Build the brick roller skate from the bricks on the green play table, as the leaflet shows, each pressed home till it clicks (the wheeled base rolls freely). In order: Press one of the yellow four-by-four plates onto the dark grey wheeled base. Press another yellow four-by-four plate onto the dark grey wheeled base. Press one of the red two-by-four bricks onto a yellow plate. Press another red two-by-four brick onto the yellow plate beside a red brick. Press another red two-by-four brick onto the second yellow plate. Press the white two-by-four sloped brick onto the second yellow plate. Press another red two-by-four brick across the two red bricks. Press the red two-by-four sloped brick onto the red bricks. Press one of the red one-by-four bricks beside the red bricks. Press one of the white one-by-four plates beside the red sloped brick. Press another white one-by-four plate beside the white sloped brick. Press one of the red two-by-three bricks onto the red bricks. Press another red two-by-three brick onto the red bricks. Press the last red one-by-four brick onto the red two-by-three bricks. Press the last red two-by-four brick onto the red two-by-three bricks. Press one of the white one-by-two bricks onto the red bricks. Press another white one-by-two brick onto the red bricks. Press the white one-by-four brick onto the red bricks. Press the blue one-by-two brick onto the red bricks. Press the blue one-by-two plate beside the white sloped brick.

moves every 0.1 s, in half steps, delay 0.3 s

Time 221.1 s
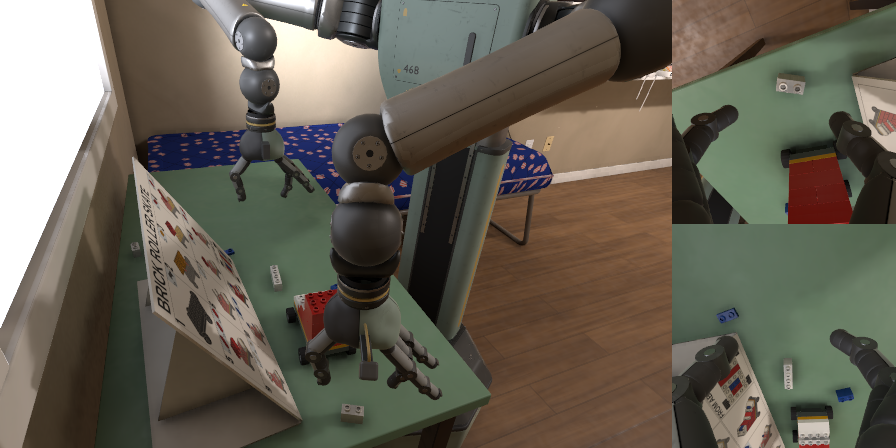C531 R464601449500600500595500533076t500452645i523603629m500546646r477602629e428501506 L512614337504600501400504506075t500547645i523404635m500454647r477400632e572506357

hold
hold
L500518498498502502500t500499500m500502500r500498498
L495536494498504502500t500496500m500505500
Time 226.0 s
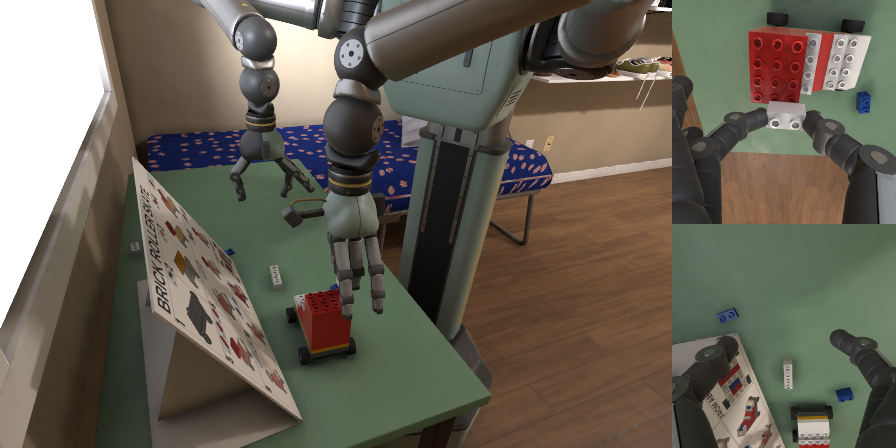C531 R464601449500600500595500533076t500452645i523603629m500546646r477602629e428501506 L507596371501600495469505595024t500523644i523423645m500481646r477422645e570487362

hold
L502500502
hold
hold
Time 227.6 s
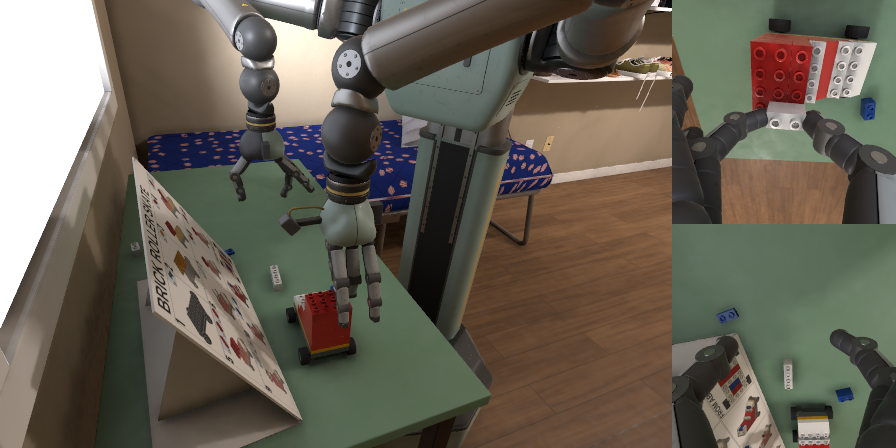C531 R464601449500600500595500533076t500452645i523603629m500546646r477602629e428501506 L506599370500600495469505595024t500523644i523423645m500481646r477422645e569489362

hold
hold
R480504502496512498500t500503500m500496500 L502504502t500484494m500525489
R456508503492524497500t500506500m500493500 L502500502t500501500m500501500
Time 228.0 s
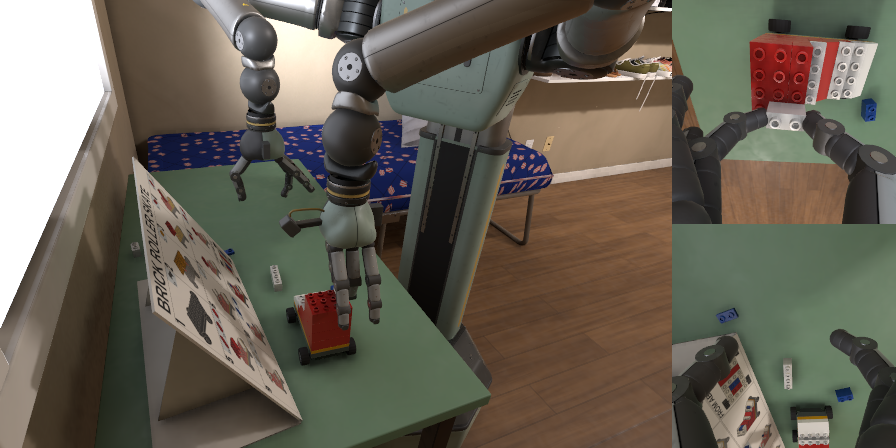C531 R464601449500600500595500533076t500452645i523603629m500546646r477602629e428501506 L506599370500600495469505595024t500523644i523423645m500481645r477422645e569490362

R440510504492530497500t500509500m500490500 Lm500500501
R436512505494532497500t500511500m500489500 L502500502m500501500
R434512505494534499500t500511500m500495500 Lt500500499m500500499
R434512505494536501500t500505500m500495500 L504496500t500501500m500500499
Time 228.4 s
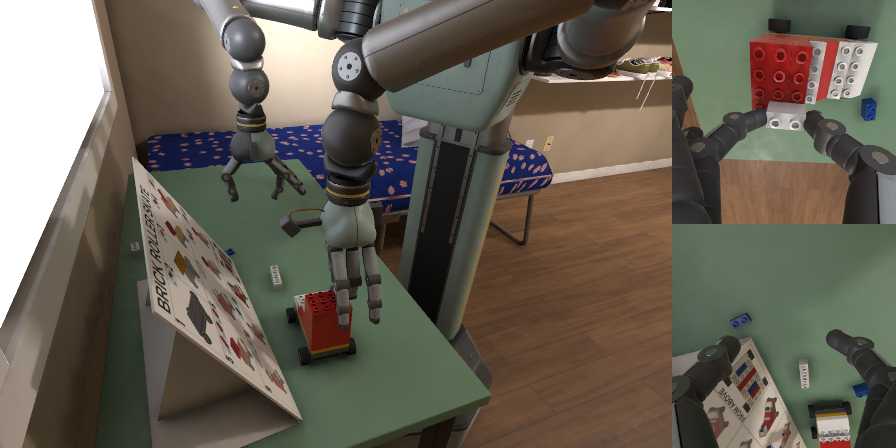C531 R458602449502600496598499521068t500455645i523603629m500541646r477602629e428503511 L506599370500600495469505595027t500525644i523423645m500480646r477422645e569489362

R434512505494536501500t500505500m500496500 L504478502t500505500i500498499m500496499r500498499
R434512503496536500500t500507499i500498502m500488498r500499501e502506520 L512460501t500508501i500487493m500491500r500488494
R434512503496536500500t500501500i500501500m500499500r500501500e501502514 L542456502i500486492r500486492
R436512503494534501500t500505499i500500501m500494499r500500501 L577464502502498502500t500503501i500486492m500495501r500484490
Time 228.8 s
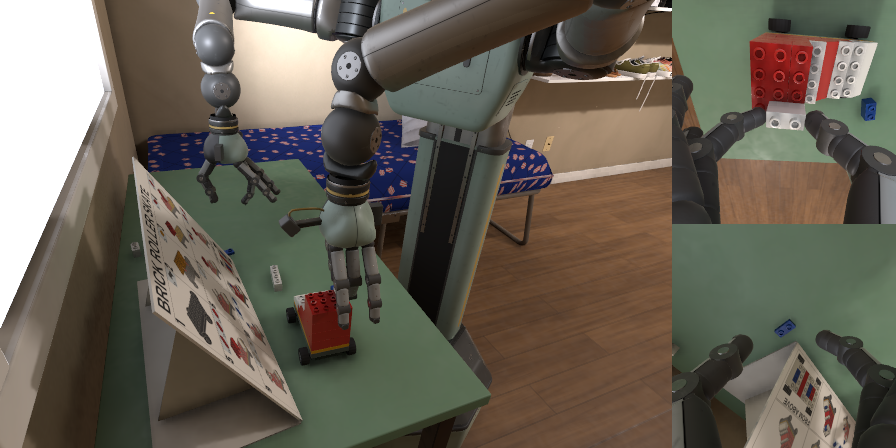C531 R443606449501600492600498495051t500465645i523603629m500533646r477602629e429507522 L506599370500600495469505595030t500526644i523423645m500478646r477422645e569489362

R436512503494534501500t500499500i500500499m500504501r500500499 L599478504504498502500i500487491r500486490
R436510499496536502500r500499500 L607494505504500500500t500499500i500489492r500489492
R437512496496536502500i500501499r500501499 L607500505
R439514494494534503500 L607500505502500500500i500496496
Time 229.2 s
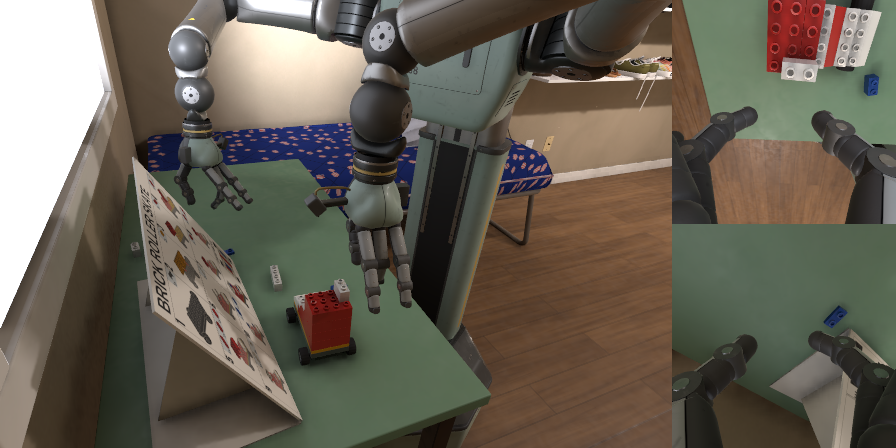C531 R427609450499599488595497469040t500469644i523602630m500527646r477602630e429509526 L517590370499600496469504595044t500532645i523407637m500470646r477407636e579484360

R442512488494534503500 L607500507504500500500e598500492
R449512477496536504500 L607500507i500498498r500499499e602516493
R454510467496536504500 L605510505502500498500i500498498e604538491
R458510460494534505500 L597528502504500498500e590544497
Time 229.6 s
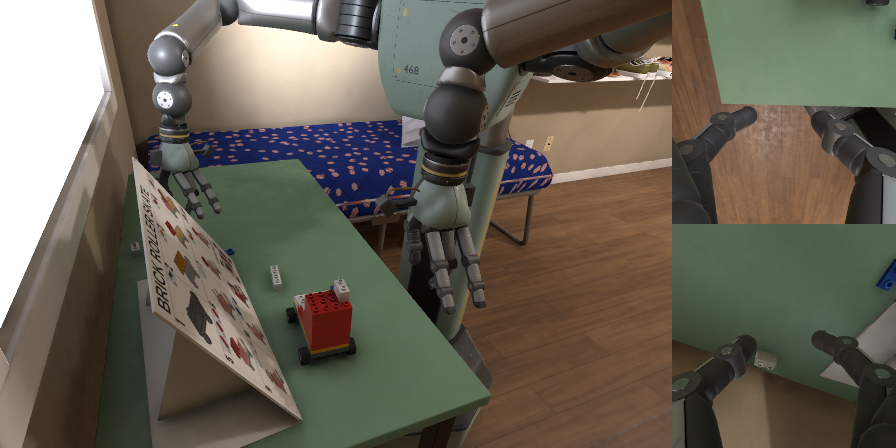C531 R413612449495599486583497445045t500468644i523603629m500531647r477603629e429511526 L540590371499600498469502595044t500532645i523399631m500470647r477398630e601483355

R461510456494534505500 L562546502i500496496e552546495
R465512457494534505500 L528556503i500497498e515552488
R470514465495528507500 L508540501e501540488
R479516476495518507500 L500514500500500500500i500497497
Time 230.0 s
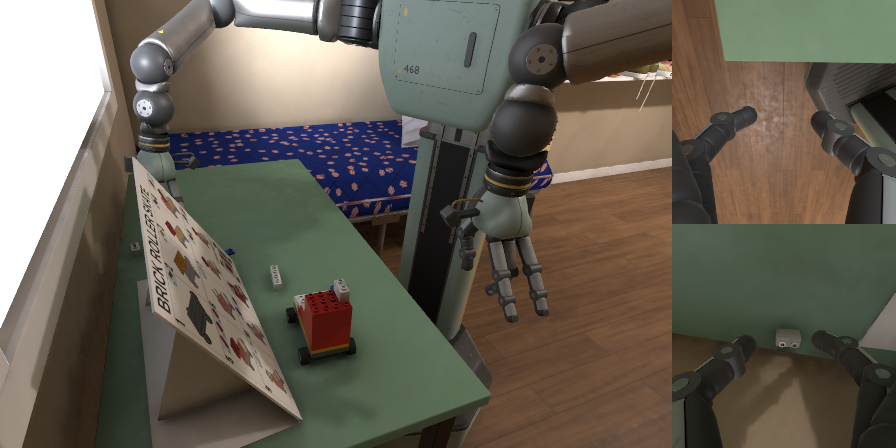C531 R402615441488598485566496425045t500468644i523603629m500531647r477603629e428512518 L561595372500600500469500595044t500532645i523401633m500470647r477398629e623489354

R491508487496508504500 L500498502
hold
hold
hold
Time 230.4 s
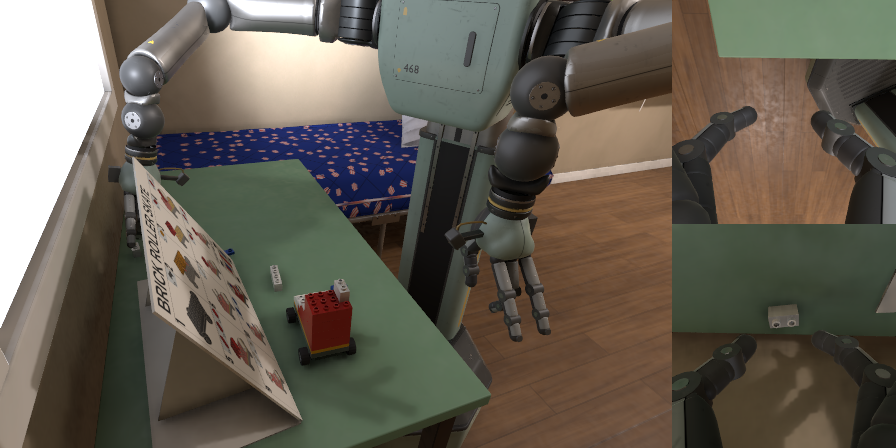C531 R396618434482597484551496414045t500468644i523603629m500531647r477603629e427514510 L563602372500600500469500595044t500532645i523398630m500470647r477397629e626497353

hold
hold
R502498502 L500500502
hold
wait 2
